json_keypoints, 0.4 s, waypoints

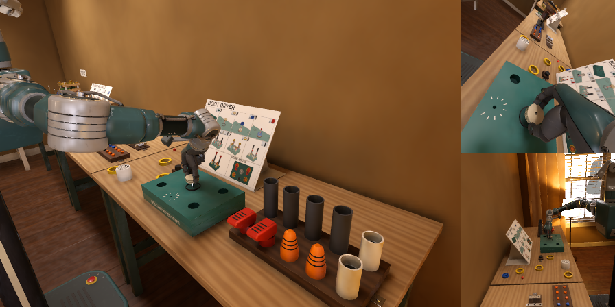R 420 -366 100, 0 0 -100, 28 96 0, 35, tips 15 22 124, 24 72 125, 6 72 125, -10 43 56, -22 42 51. Base. Camera -31 -1044 498, 63 68 -37, 72 -69 -5
{"arm": {"points": [420.4, -366.4, 220.5, 412.4, -392.5, 100.4, 427.9, -339.2, 100.6], "thumb": [14.8, 21.6, 124.3], "index": [24.0, 72.4, 125.2], "middle": [6.1, 71.9, 125.0], "ring": [-9.9, 43.1, 56.0], "little": [-21.8, 41.7, 51.0]}, "base": [0.0, 0.0, 0.000]}

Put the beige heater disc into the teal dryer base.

{"arm": {"points": [420.0, -366.3, 210.3, 414.1, -385.2, 90.2, 425.4, -346.3, 90.3], "thumb": [16.8, 35.6, 121.3], "index": [22.9, 64.5, 123.7], "middle": [6.1, 64.8, 123.4], "ring": [-10.1, 43.1, 55.8], "little": [-21.3, 41.5, 51.2]}}
